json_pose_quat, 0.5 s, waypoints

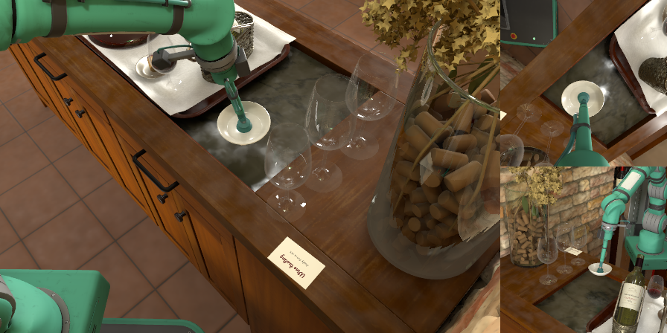R 453 -385 46, 16 -15 -98, 96 25 12, 0. Camera -121 -445 680, 59 6 -80, 3 -100 -5
{"arm": {"position": [0.453, -0.385, 0.046], "rotation": [0.109, 0.611, 0.784, -0.010], "gripper": 0.000}}

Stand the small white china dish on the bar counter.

{"arm": {"position": [0.489, -0.400, -0.008], "rotation": [0.088, 0.613, 0.785, -0.006]}}
